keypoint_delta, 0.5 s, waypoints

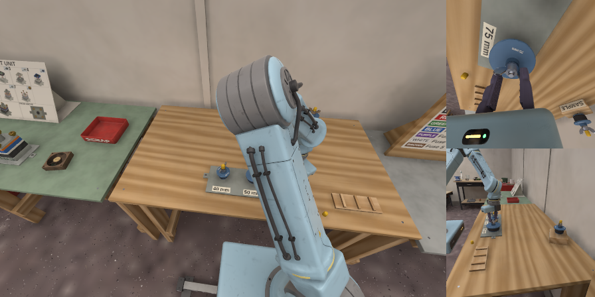R 241 566 389, -1 100 -1, -49 0 87, 32. Base. Camera 652, 0 76 66, 100 0 0

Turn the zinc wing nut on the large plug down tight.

R498490499504499508499500494 B500500500
